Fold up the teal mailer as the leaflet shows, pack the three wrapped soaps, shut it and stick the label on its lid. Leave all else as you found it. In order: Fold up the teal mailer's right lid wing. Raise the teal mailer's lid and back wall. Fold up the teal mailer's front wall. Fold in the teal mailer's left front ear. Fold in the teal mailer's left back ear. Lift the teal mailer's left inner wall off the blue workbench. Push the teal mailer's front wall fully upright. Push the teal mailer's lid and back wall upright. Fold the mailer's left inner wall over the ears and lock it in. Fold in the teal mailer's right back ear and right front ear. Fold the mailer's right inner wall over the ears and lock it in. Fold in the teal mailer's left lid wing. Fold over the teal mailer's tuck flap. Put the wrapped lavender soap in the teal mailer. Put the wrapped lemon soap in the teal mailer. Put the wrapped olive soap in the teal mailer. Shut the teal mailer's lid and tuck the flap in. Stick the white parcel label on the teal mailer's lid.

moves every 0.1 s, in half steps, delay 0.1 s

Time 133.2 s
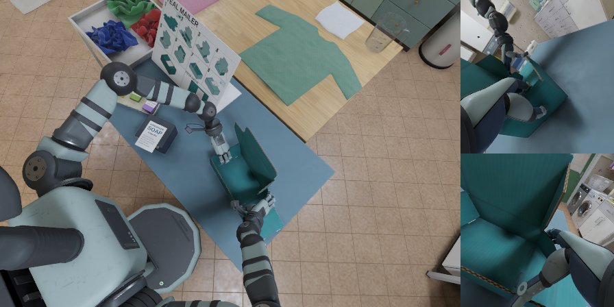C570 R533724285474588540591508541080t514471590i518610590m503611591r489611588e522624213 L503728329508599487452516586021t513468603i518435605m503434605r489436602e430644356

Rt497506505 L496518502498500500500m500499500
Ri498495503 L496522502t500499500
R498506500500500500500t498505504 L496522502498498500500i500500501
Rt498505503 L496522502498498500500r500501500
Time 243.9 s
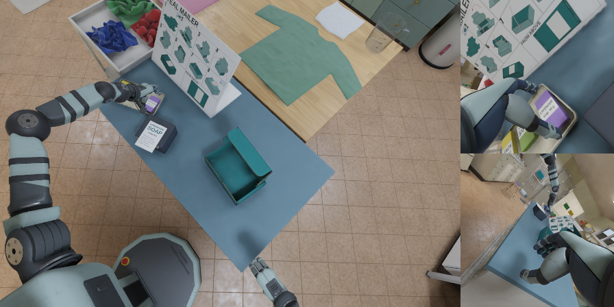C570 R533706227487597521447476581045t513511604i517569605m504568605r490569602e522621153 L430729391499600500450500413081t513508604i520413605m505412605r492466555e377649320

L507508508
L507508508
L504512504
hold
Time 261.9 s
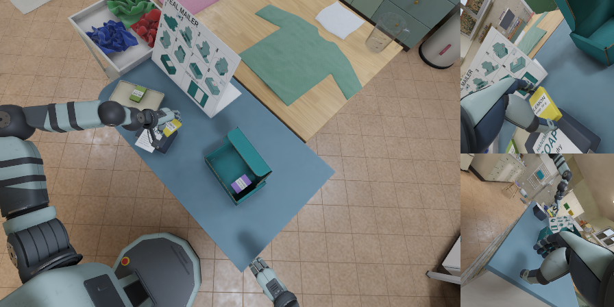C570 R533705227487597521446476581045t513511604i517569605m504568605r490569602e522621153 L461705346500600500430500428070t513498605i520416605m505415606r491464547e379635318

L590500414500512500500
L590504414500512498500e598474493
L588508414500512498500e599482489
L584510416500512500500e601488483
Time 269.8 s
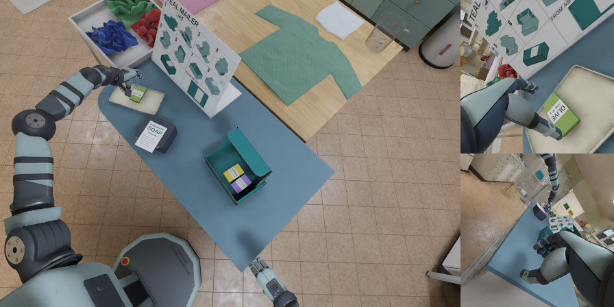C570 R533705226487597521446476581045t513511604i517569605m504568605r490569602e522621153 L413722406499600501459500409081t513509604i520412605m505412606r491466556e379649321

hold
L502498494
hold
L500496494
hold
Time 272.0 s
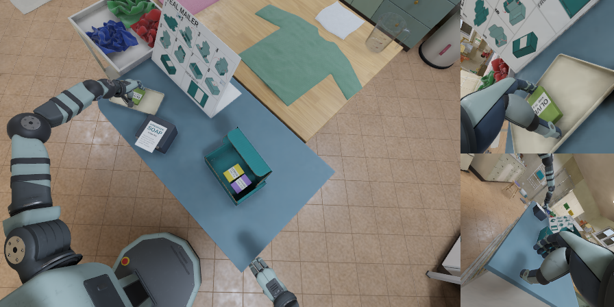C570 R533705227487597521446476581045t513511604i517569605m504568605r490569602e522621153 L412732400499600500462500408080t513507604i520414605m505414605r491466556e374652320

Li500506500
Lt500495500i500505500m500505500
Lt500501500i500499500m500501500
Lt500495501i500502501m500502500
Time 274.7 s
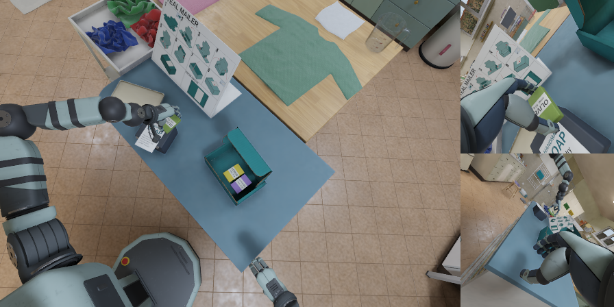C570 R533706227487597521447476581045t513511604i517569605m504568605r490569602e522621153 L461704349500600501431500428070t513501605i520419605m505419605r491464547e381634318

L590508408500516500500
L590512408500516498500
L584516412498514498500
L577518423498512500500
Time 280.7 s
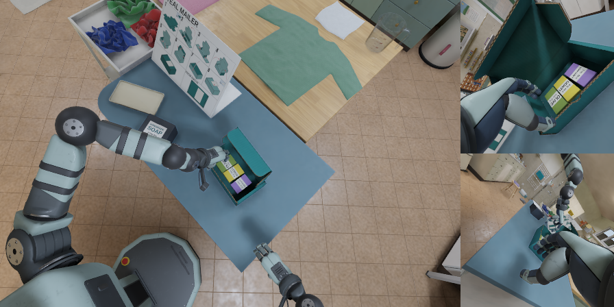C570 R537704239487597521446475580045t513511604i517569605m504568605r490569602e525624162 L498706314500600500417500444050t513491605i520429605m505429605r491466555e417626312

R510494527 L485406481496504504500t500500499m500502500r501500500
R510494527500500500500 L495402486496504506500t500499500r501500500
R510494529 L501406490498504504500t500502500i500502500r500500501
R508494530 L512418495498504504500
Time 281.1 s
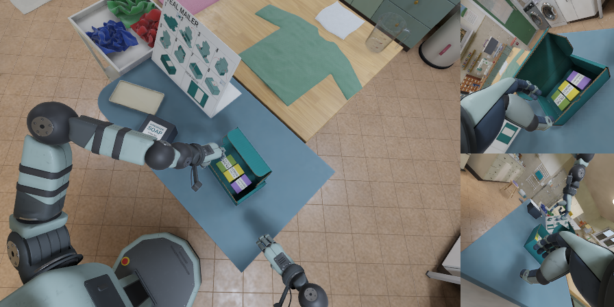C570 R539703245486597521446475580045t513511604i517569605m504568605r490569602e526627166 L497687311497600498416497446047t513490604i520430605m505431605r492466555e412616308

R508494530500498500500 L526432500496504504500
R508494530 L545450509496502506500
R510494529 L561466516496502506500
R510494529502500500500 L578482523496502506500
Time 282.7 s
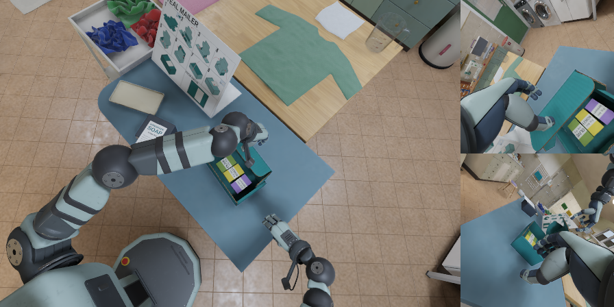C570 R544701259486597521445474579045t513511604i517569605m504568605r490569602e527633177 L528675320488599493415486450047t513490604i520431605m505431605r492466556e447621286

R498498500
hold
hold
R497504520506504504500 L496512500
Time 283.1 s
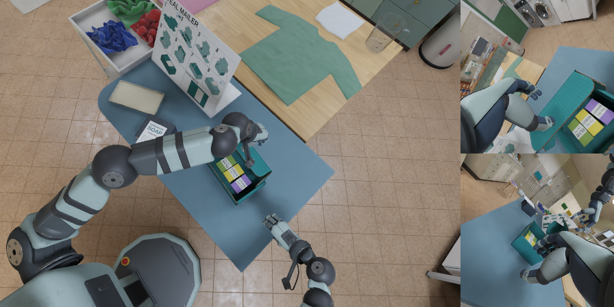C570 R544701259486597521445474579045t513511604i517569605m504568605r490569602e527633177 L528675320488599493415486450047t513490604i520431605m505431605r492466556e447621286

R497508542513508507500 L496524498
R495510550515510509500 L496530500498500502500
R496508552517510509500 L496530500
R495508550517510507500 L496528498
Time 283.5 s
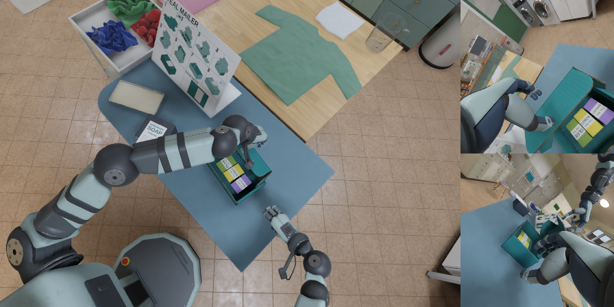C570 R544702269481593532452463580045t513511604i517569605m504568605r490569602e529641180 L528680320487599492415485450047t513490604i520431605m505431605r492466556e447623288

R495508548517510507500 L494526498500500502500
R495506548517510507500 L494528498
R495508548515508509500 L496530498
R493508547513508507500 L498528498498500500500t500499500
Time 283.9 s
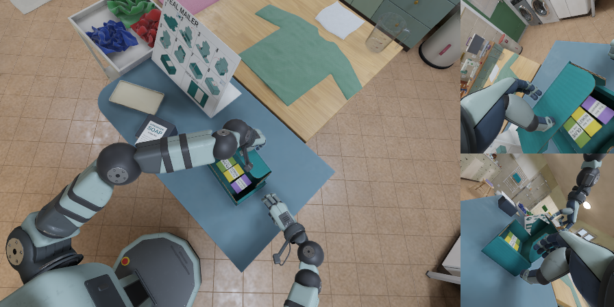C570 R543704280478587543460451578045t513511604i517569605m504568605r490569602e529651185 L528686319486599492415484450047t513491604i520431605m505431605r492466556e447625289

R491506541510508505500 L496524500
R488502533508506503500 L496520498
R486502523506502502500 L494518496t500498501
R483500515 L492516495
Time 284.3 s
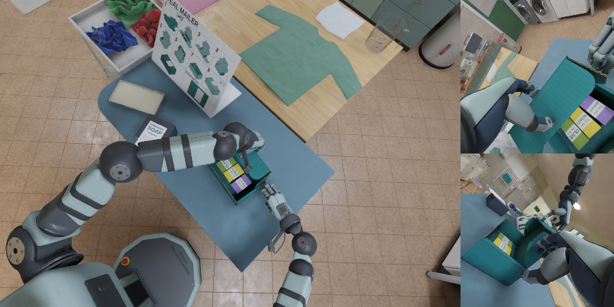C570 R541705287477584549465446576045t513511604i517569605m504568605r490569602e528655189 L528691319486599491415483450047t512491604i520431605m505431605r492466556e447627291

R481502509 L488516495504500496500
R480506501 L481514489507500491500t500498500
R480512495 L473512484509500485500t500498500
R479514489m499500500 L467510480511500479500
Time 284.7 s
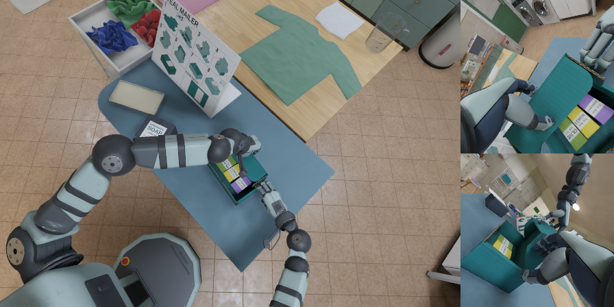C570 R538707288477584550465445576044t513511604i517569605m504568605r490569602e528655189 L525694317491600496414490449046t512490605i520431605m505431605r492466556e440624296

R481514489 L466512478514500475500
R483516489 L467516480516500473500
R485518491 L469520480516500471500t500499499r500500499e453508539
R487520491 L469524480518500469500
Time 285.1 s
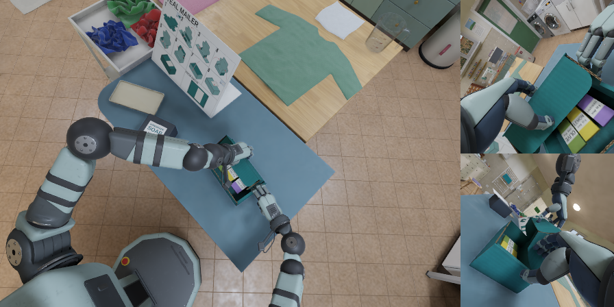C570 R535711286477584550465445576044t513511604i517569605m503568605r490569602e528655188 L519696313510599507415512449045t512489605i520431605m505431605r492466556e429622304

R491520489 L471526480518500467500
R499512482 L473528482518502469500
R510504475 L475528484516502471500t501499500
R516500471 L479526485514500475500r500500501
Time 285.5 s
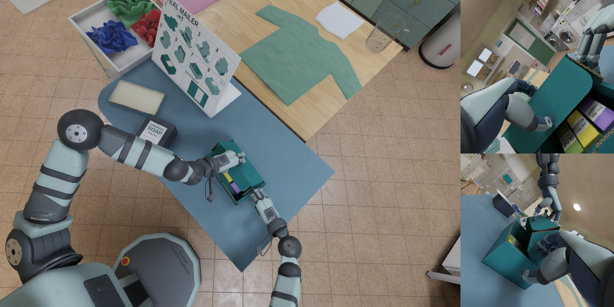C570 R535713283477584550465445576044t513511604i517569605m503568605r490569602e529655186 L514701310532593519420537453046t512490604i520431605m505431605r492466555e423626309

R516500471 L483524489512498477500
R511498481 L489516493509500485500
hold
hold
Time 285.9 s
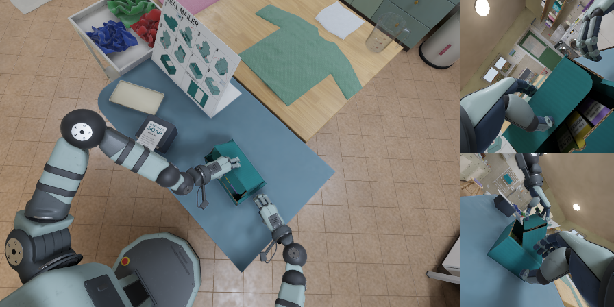C570 R537714279477584550465445576044t513511604i517569605m503568605r490569602e530655183 L512704308542587525424548456046t512490604i520431605m505431605r492466555e423629311

Lt502499501
R498498498500502500500t500502500i500498500m500498500r500498500 Lt501499501i500502500m500502500
R496496500500506500500t500505500i500495500m500495500r500495500 L498504500502500496500t501496500
R496492500502510500500 L496508498506500494500t501492499i500503500m500504499r500500499
R494488500502512502500t500504500i500495500m500495500r500495500 L492514495509500489500t501492499i500503500r500500498
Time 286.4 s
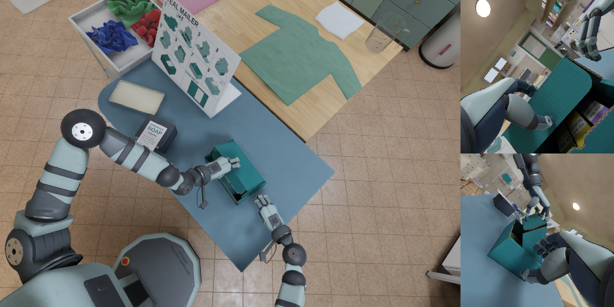C570 R537713279479584550467445577039t513514604i517566605m503565605r490566602e530653182 L512704308543587525425550456043t512488604i520433605m505433605r492466556e423629311

R492488501502514502500t500504500i500495500m500495500r500495500e503490486 L491520491511502483500t500493500i500504500m500503500
R492490503502514500500i500495500m500495500r500495500e503492486 L489530487514502477500t500494500i500505500m500503500r500500498e552500470
R494490502502512500500t500504500i500495500m500495500r500494500 L487534489518500475500e599486429
R494488500502512500500t500504500i500495500m500495500r500495500 L487530493517498479500t501494499m500503499r500500499e612490410
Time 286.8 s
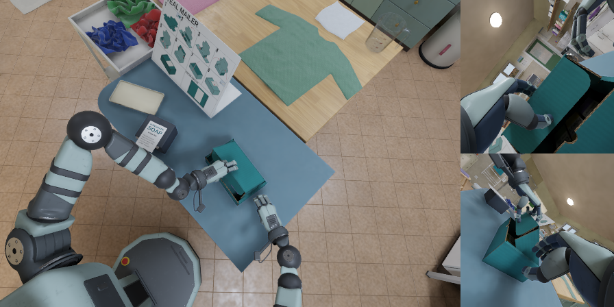C570 R536711280484583554476444579028t513518604i517559605m503558605r490559602e531651179 L510709307556576534434565463039t512485605i520434606m505434605r492466553e433629305

R494490498502512500500t500504500i500495500m500495500r500494500 L490524495513498485500r500500498e589506424
R494490500502514500500t500504500i500495500m500495500r500494500 L492518495502500502500e510516501
R492488503502514500500t500504500i500495500m500495500r500494500 L492510495489500521500m500503500r500500498e421528582
R488488505502512500500t500504500i500495500m500495500r500494500 L492502497482500529500t500497499i500503499m500502500r500499498e379548613
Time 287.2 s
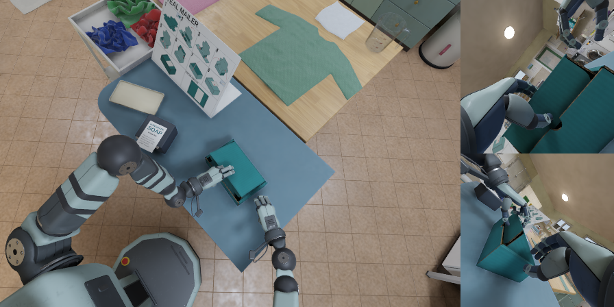C570 R536709280488582556483442580018t513522604i517554605m503553605r490553602e531648176 L509713305557574537436568464037t513484604i520434606m505435605r492466551e436631304

R486488505502512500500t500504500i500495500m500495500 L492496501482500531500t500499500i500502499m500501500e398562587
R492490503502514500500t500504500i500496500 L494494502482498533500t499500500i500502500m500501500r500500501e441548546
R496490498502514500500t500504500i500497500 L496494502482496535500t500501500i500501500
R498492496t500504500 L496498500488496525500t500503500m500500501r500501505
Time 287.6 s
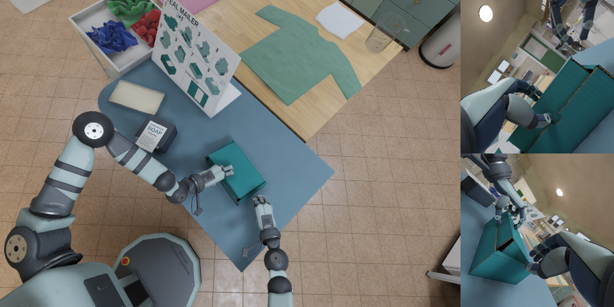C570 R534707281494581558491442581009t513527604i517548605m503548605r490548602e531646175 L508713305538589526423546456037t513484604i520434605m505434605r492465551e422640315

R498494498500504500500t500502500
Rt500509497i500494498m501497499 L496500500500500504500m500501500
R496500500500500500500t500502500i501500500m501500500
R498500500t500506498i500497499m500498499 L498500500r500500501
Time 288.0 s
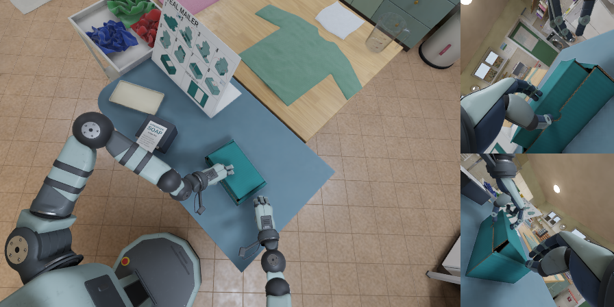C570 R534706281495581558493441581000t513532603i517545605m503546605r490548602e531645175 L507713305530593523420537453040t513486604i520434605m505434606r492466555e422639315

Rt501511496i500495497m500497498
Rt500498501i500502500m500501500 Li499502500
Ri500503501m500502501 L498498498m500502499
R496498498t500495502
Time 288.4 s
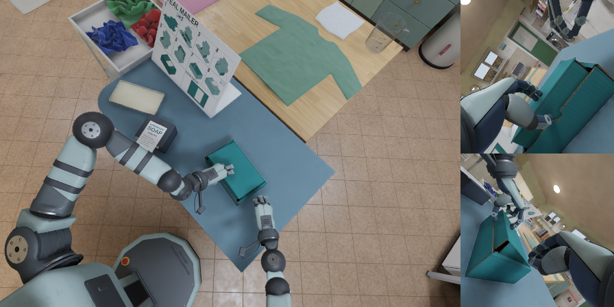C570 R534706281495581559493441581000t513535603i518545604m504545604r490548602e531645175 L507713305530593523420537453040t513486604i520435605m505434605r492466556e423639315

R496496496 L500496498
hold
R498498498
Li501500500m500499500
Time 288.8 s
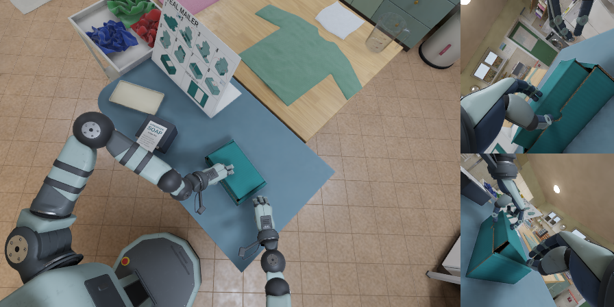C570 R534706281495581559493441581003t513532604i518547605m504547605r490548602e531645174 L507713305530593523420537453039t513487604i519435605m505436604r492466556e423639314

Lm500499501
hold
hold
hold
R496498498 L498496498
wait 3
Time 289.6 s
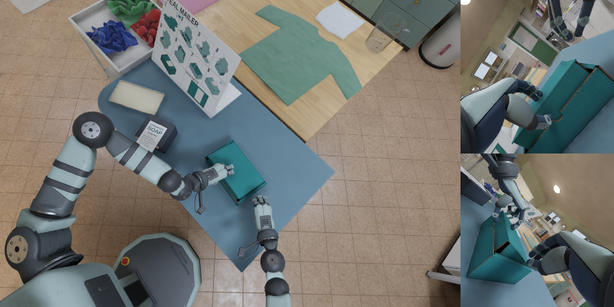C570 R533706281495581559493441581003t513532604i518547605m504547605r490548602e531645174 L507712305530593523420537453039t513487604i520435605m505435605r492466556e423638314

R491504511 L498506496491500509500
R483510521 L498514496483500519500
R480514529 L496518496482500523500
R480514529 L496518496481498521500i499500500
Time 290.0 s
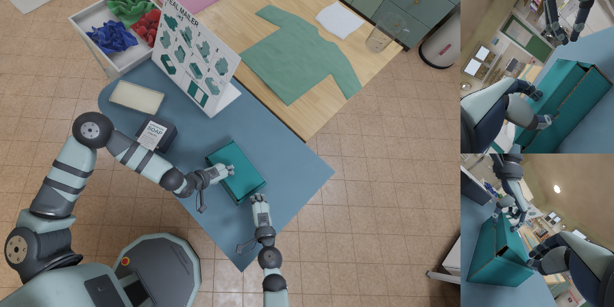C570 R531708285495581559493441581003t513532604i518547605m504547605r490548602e530646178 L507715304520597514416524451040t513487604i520435605m505434605r492466556e424638314

R480516527 L494516494485498515500
R478514528500498500500 L492514495493500509500
R478514528 L489514493496500504500m500502499
R482514525 L490512495m500503499
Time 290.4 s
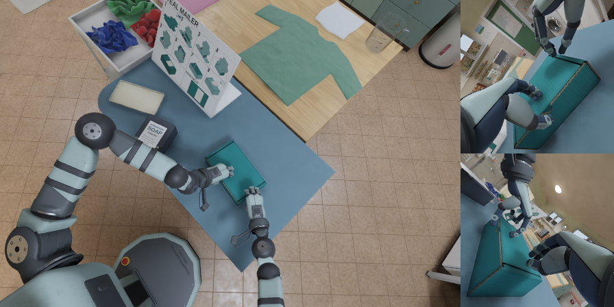C570 R527711291494581558492441581003t513532604i518547605m504547605r490548602e529649185 L505718303512599507415514449040t513487604i519435605m505433605r492466556e424638314

R487516515 L494508496
R494516504 Li501500500
R498518498
R500518498 L498502498i501501500
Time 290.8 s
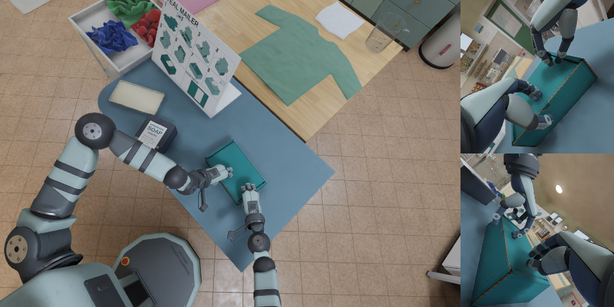C570 R525715293494581558492441581003t513532604i518547605m504547605r490548602e528652188 L505718303513599507416514449040t513487604i520434605m505435605r492466556e424638314

L498488498
L498472498m500502500
R498504498500500500500 L498456502502502498500i500501500m500500501
Rt499497501 L496450506m500499501
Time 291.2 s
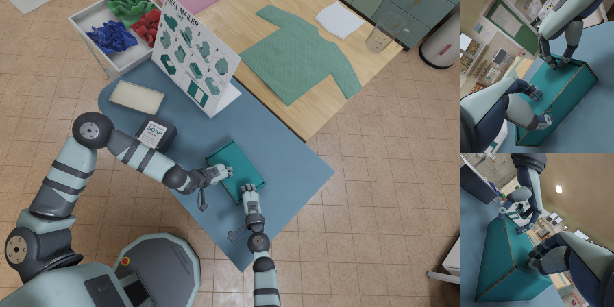C570 R525716293494581559492441580000t513534604i518547605m504547605r490548602e528653188 L505712303513599507415515449039t513487604i520435605m505436605r492466556e423635313

L499446510502502496500e478484504
Rt499496501 L499450512504502496500
Rt499495501 L499470508
Rt499495502 L500486502
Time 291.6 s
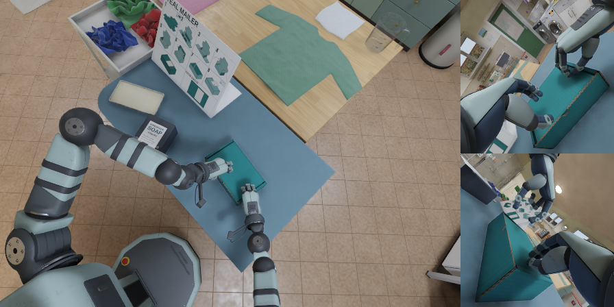C570 R525716293494581559492441580001t513534604i518547605m504547605r490548602e528653188 L505704305515598509415517450039t513487604i520435605m505435606r492466556e419632314

Rt499494502
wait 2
Rt499493501
L498502500
Rt499493502
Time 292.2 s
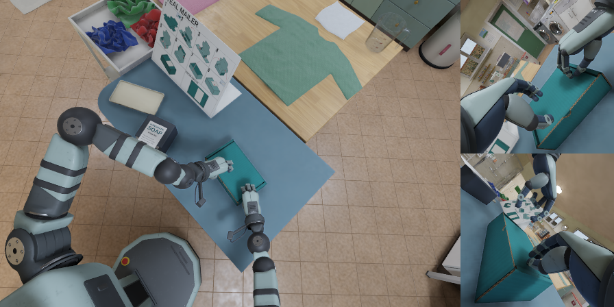C570 R525716293494581559492441580001t513533604i518547605m503547605r490548602e528653188 L505704305515599509415517450039t513487604i520435605m505435606r492466556e419631314

Rt499493502
Rt499492502
hold
Rt498492502
L477498510500500494500t500497501i499503500m500503500
Rt498492502 L436496530501496484500t500495500i499502500m500503499
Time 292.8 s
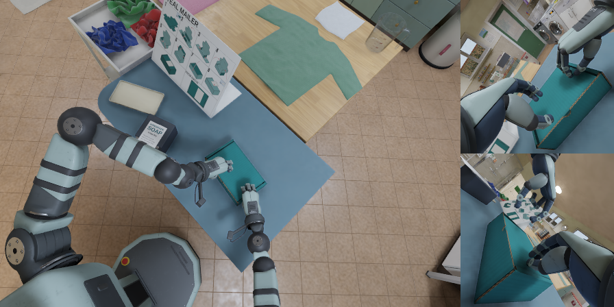C570 R525716293494580559492441580001t513533604i518547605m504547605r490548602e528653188 L503704306516598509415518450038t513486604i520436605m505436606r492466556e416632315

Rt498491501 L405494547502494478500t501484498i499508499m500508498r500500498
L395494549504494476500t500499500i500501500m500501500r500501500
Rt498490501 L397494549504494476500r500500501
L399494549502492474500t499506501r500500501
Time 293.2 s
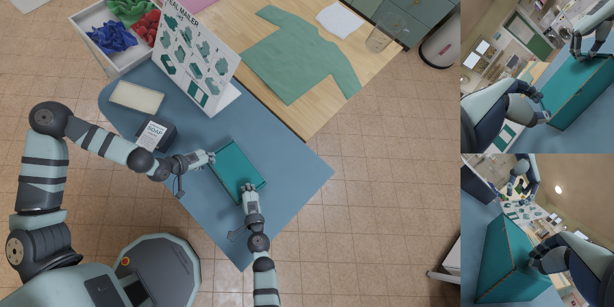C570 R525716293494581559492441580003t512532604i518547605m504547605r490548602e528653188 L483703317532594513422534447028t513480604i520439605m505439605r492467555e385641321

Rt499491502 L399496549502492474500
L399496549504494476500
L399494549504494476500
L399494549502492476500e373588399
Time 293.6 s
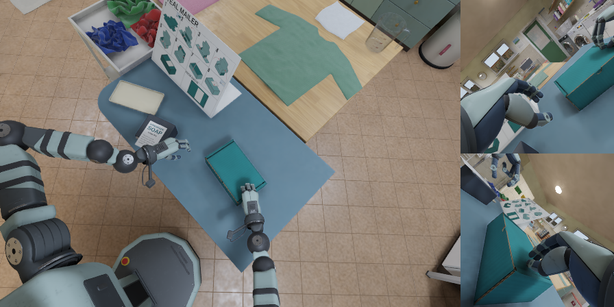C570 R525716294495580559492441580003t512531604i518547605m504547605r490548602e528653188 L462701328548586517433549444032t512483605i520438605m505438605r492466556e350663308

L401500541504492474500e398568391
L404508531504492472500e418558387
L411518512506490468500e436560384
L417528490505490462500e454562379
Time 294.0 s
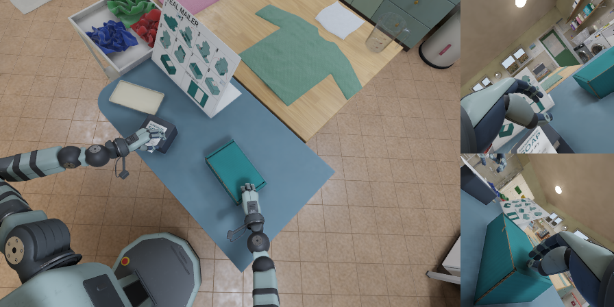C570 R525716294494580559492441580003t512531604i518547605m503547605r490548602e528653188 L444702334562576522446561443032t512483605i520438605m505438605r492466556e332677283

Rt500492502 L428538475505490462500e468552390
L438544470505490464500e482532419
L456548475504492472500e493516460
Rt500491503 L477546486e502508494
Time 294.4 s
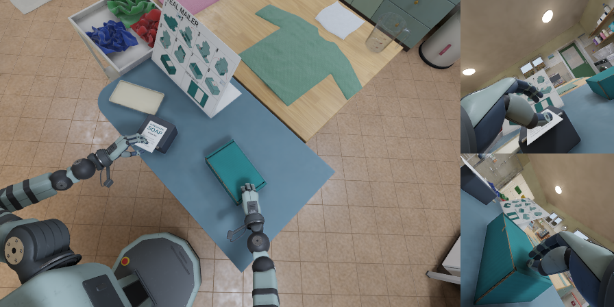C570 R525716293494580559492441580002t512532604i518547605m504547605r490548602e528653188 L429710330577556530468575442032t512483605i520438605m505438605r492466556e327685266

L494534494500498496500e505504512
L500516496e505502512
hold
Rt499491501
